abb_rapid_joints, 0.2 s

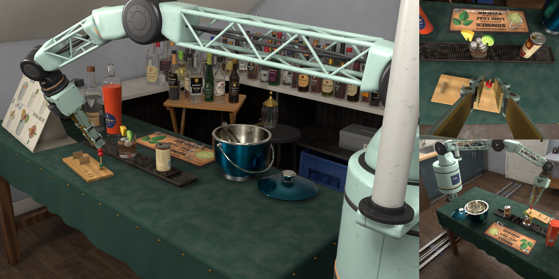R joints -14 79 37 -29 77 120, 1070 96 890, -5 -50 -87, -99 11 0, 27. Torso joints 236. Base. Camera -292 931 1470, 65 -68 -35, -72 -70 1
MoveAbsJ [-14.0,78.9,36.6,-28.8,77.4,120.2], vmax, fine, tool0;
g_MoveTo 27.4;
Set_torso [236.3];
Set_base [0.0,0.0,0.0];

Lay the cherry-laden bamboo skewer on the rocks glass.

MoveAbsJ [-13.8,79.4,34.4,-27.4,79.4,120.5], vmax, fine, tool0;
